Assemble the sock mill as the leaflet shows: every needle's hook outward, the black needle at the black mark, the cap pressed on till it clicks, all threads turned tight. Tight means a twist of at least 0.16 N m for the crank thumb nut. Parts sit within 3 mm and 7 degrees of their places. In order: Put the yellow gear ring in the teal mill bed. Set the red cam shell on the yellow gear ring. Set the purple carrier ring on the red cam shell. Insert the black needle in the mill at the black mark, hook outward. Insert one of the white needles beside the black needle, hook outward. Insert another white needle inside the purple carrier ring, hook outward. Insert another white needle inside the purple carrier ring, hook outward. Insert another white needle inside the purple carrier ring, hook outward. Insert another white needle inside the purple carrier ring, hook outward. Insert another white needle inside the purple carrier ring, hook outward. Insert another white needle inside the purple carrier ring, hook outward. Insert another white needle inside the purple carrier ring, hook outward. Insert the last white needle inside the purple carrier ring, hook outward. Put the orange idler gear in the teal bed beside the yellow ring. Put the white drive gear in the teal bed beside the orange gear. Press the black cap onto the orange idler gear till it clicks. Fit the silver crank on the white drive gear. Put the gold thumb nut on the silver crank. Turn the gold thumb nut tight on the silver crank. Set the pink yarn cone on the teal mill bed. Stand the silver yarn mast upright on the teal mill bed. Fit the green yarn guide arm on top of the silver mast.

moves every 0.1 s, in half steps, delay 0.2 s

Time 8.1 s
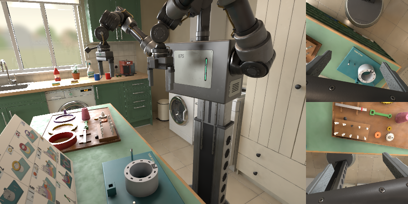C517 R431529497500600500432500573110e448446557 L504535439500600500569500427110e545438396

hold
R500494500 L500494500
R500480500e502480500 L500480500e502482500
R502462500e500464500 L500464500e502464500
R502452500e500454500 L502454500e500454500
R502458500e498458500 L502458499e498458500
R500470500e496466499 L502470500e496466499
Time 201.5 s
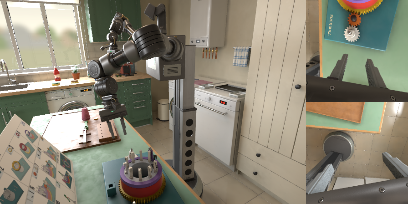C517 R420528604500600500428500570110e426436663 L455584426518597486404514475041e493488418

L431516584516566500500
L431518584516566500500
L431516584516566502500
L435516583516566504500
L438514580514564503500
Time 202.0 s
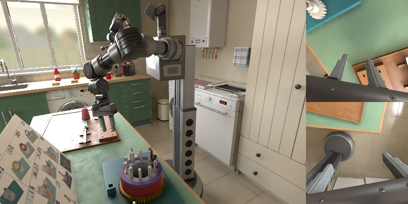C517 R420528604500600500428500570110e427436663 L439588447513599491407515533041e475489427

L444514573512558503500e447502543
L453510559509544504500
L466508541507532504500
L482504523503518503500
hold
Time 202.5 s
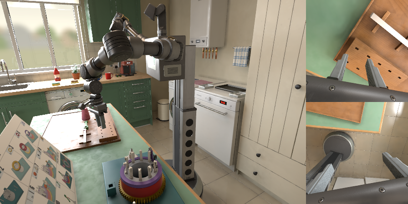C517 R420528604500600500428500570110e427436663 L424592466508600497435507576041e461491438

hold
hold
hold
B500500495
B500500481
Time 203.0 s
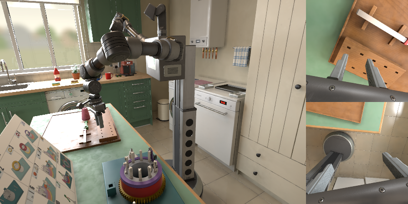C517 R420528604500600500428500570110e427436663 L422592468507600498441506581041e459491440

B500500463
R501500504 L497498503 B500500451
R500500508 B500500450
B500500459
B500500476
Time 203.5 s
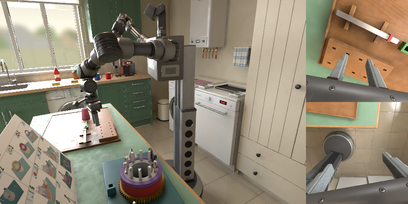C517 R423528613500600500435500576110e435436672 L412592478506600498449505586041e447491446

hold
R500498490 L504502493
hold
hold
hold
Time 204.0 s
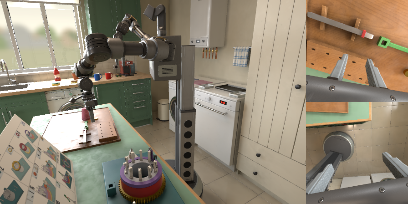C517 R427528622500600500441500581110e444436679 L405592488506600497456506590041e437491453

L500498502
hold
hold
hold
hold
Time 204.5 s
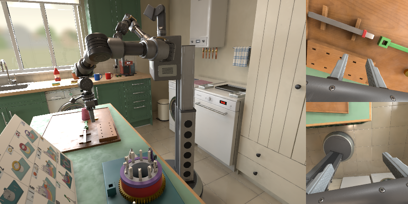C517 R427528622500600500441500581110e443436679 L405592488506600497456506590041e437491453

L499498506500502500500
L488496524502514500500
L474492547505530503500
L460488575507548504500
L446484596509562504500
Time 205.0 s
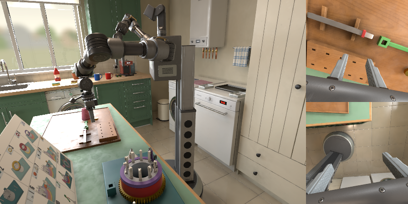C517 R427528621500600500441500581110e443436679 L404592489506600497459505591041e437491454

L439482609509570506500
L438480615511572507500
L438480615510574509500e463482596
L438480613510574511500
L438482613507574512500
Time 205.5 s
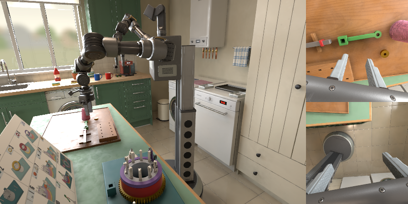C517 R427528621500600500441500581110e443436679 L392588512502600503510497599041e427489471

L438482615507572512500
L436484614507572512500
L436488614507572514500
L440510607507570516500
L446534598505564515500e496560604
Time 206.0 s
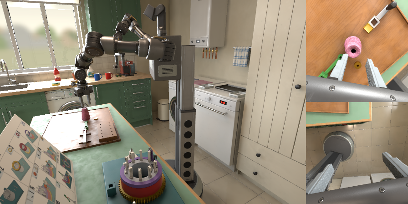C517 R427528621500600500441500581110e443436679 L376584541497599510567494574041e421486497

L464558565504542511500e501576574
L482568533501522506500e503572548
L492548508
L500522500
hold
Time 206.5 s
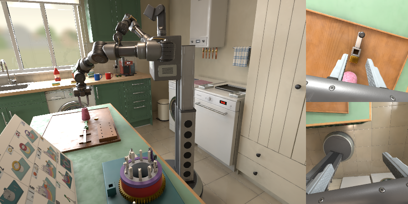C517 R427528622500600500441500581110e443436679 L365592561494599515593500537041e420499520

L502500499502500500500
hold
hold
L500518500
L500538500e501538513
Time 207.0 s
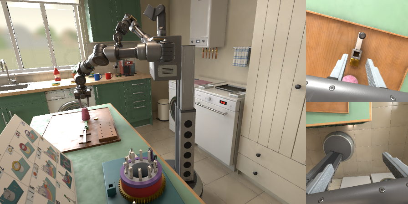C517 R427528621500600500441500581110e444436679 L365595561493598516593500536041e420501520

L502550500500502500500e505550515
L500550500
L500548500
L500542500500500500460
L500524500
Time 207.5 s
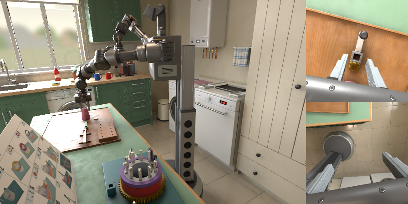C517 R427528621500600500441500581110e443436679 L365604561494598516593500536041e421509523

L500508500
hold
hold
hold
L500468500
L500434498500498500500
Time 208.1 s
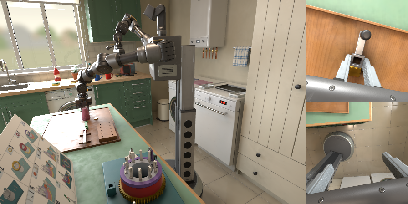C517 R427528621500600500441500581110e443436679 L365609561494598516594500535027e422514525

L504396491500492498500
L513384478499482496500
L526386459500464492500
L537404441501446488500
L544436426502434484500
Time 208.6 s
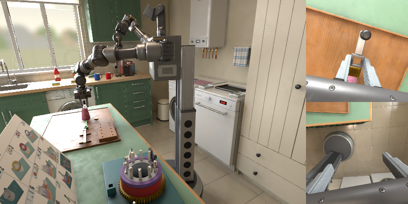C517 R427528621500600500441500581110e443436679 L366592559493599516591500541027e420500517

L546466418502428484500
L548490419502426484500
L548500419502426484500
L548504419500426484500
L548504419499426485500e524510415
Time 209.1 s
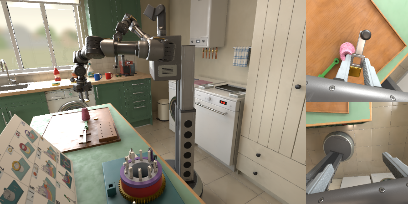C517 R427528621500600500441500581110e443436679 L376578542496599514556491582027e421491492

L548504419497426485500e526494424
L548504419499426485500e531494423
L547504421497426487500e532500423
L547506421497426487500e535494430
L547504421497428487500e538492433
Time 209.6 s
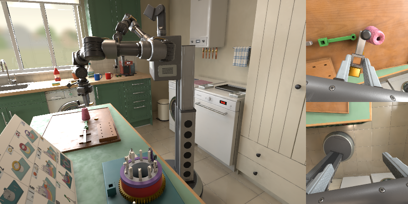C517 R427528621500600500441500581110e443436679 L387579522500599512494488599027e427492471

L547502421497428487500e540494435
L548502419495426486500e541488440
L547504421495426486500e542490442
L547504421495426488500e547500441
L547502421495426488500e552504438
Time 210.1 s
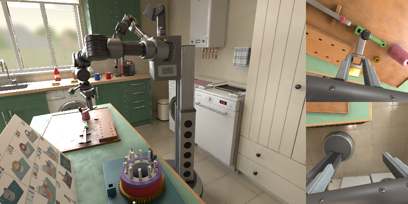C517 R427527621500600500441500581110e443436679 L399580502503599510435494576027e437490453

L547502421494426490500e552492444
L548504419492426490500e551492450
L548504419492426490500e552494455
L547504421493428488500e554506453
L546502420492428490500e556508456
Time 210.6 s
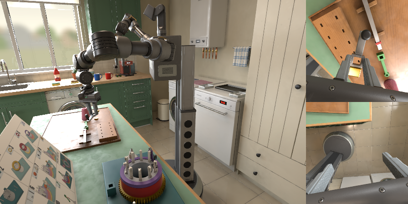C517 R427528621500600500441500581110e443436679 L411581482506599509402504521027e450489439

L548504419490426489500e555500459
L548504419490426489500e556492462
L547504423490428491500e555496466
L547502421490426491500e560502465
L547504421490426491500e556508470
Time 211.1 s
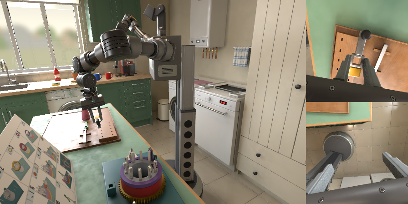C517 R427528621500600500441500581110e443436679 L423582462510599507410512459027e463490428

L547502421488426491500e553508474
L547504421488428491500e551510477
L545502422487430493500
L545504424487430493500
L538504435489442495500
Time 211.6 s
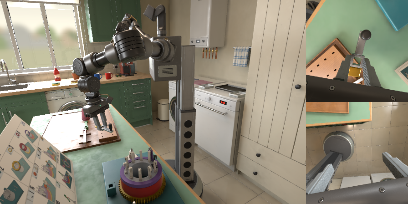C517 R427528621500600500441500581110e444436679 L434583442514599505453511412027e478491421

L530502450491454496500
L523500462493466496500
L517500473495474497500
L508500483496486499500
L503500495498494500500
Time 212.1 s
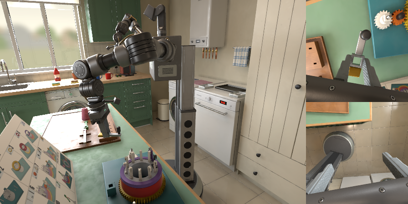C517 R427528621500600500441500581110e444436679 L443584427516599504499504400027e487494417

hold
hold
hold
B500500505
B500500519
L502500499 B500500538
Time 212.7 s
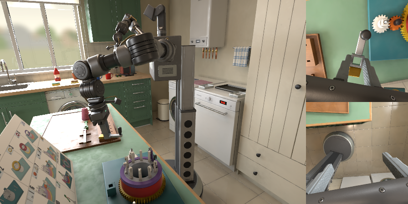C517 R427528621500600500441500581110e444436679 L444584425516599503506502400027e488494417

R501498496 B500500550
L505502495 B500500550
B500500540
B500500522
L497494505
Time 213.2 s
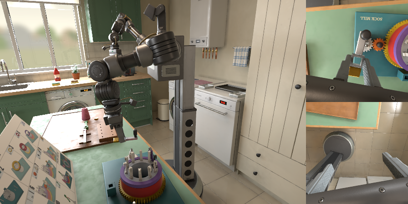C517 R421527608500600500431500572110e431436667 L465584415516599505519502402027e510494413

R498502510 L494494507
R499502506
hold
hold
hold
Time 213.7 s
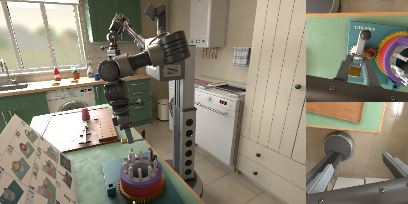C517 R420528605500600500428500570110e427436663 L471584414515599506523502403027e516494413

hold
hold
hold
hold
L502504499498488500500
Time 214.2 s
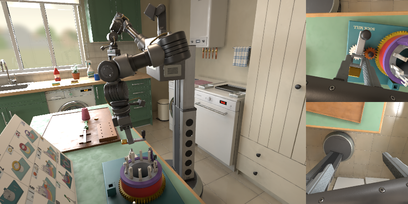C517 R420528604500600500428500570110e427436663 L471584413515599506523502403027e516494413

L503510497497478497500
L502522499497480497500
L498530500499488498500
L498522500
L500510500
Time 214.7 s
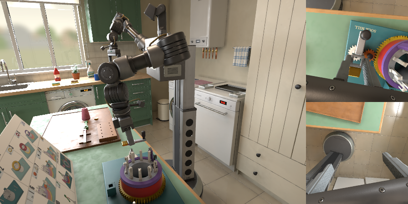C517 R420528604500600500428500570110e427436663 L471586413516599506533500406027e515495413

L502500500500500502500
hold
L500498500
hold
hold
